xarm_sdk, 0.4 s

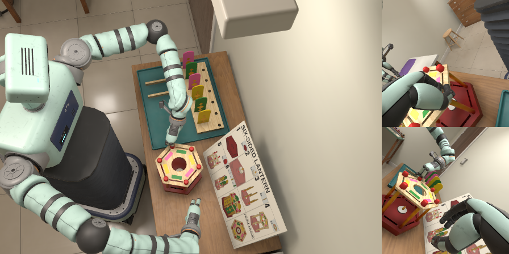R 582 -163 201, -2 32 -95, 7 94 32, 25, tips 13 21 104, 18 58 105, 3 59 105. L 437 86 148, 1 -1 -100, 3 100 -1, 0, tips 29 -55 85, 17 -35 53, 4 -33 52. Base. Camera 602 -368 1439, -7 38 -92, 97 23 2
right.set_servo_cartesian([581.9, -162.7, 200.6, 161.2, -2.6, 176.5])
right.set_gripper_position(266)
right.move_thumb(12.7, 20.7, 104.0)
right.move_index(18.0, 58.1, 105.0)
right.move_middle(3.5, 58.7, 104.8)
left.set_servo_cartesian([437.4, 85.6, 147.8, -179.2, 0.7, 178.1])
left.set_gripper_position(0)
left.move_thumb(29.3, -54.6, 85.3)
left.move_index(17.3, -35.1, 53.3)
left.move_middle(4.5, -32.8, 51.8)
base.move(0.0, 0.0, 0.0)

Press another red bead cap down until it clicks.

right.set_servo_cartesian([585.5, -162.0, 198.9, 161.3, -2.8, 176.5])
right.set_gripper_position(267)
right.move_thumb(13.0, 20.6, 103.8)
right.move_index(18.0, 58.2, 104.9)
right.move_middle(3.5, 58.8, 104.8)
left.set_servo_cartesian([438.9, 88.3, 158.8, -180.2, 0.0, 178.0])
left.move_thumb(29.5, -55.4, 85.7)
left.move_index(17.3, -35.1, 53.9)
left.move_middle(4.4, -33.7, 53.6)
base.move(0.1, -0.1, 0.0)
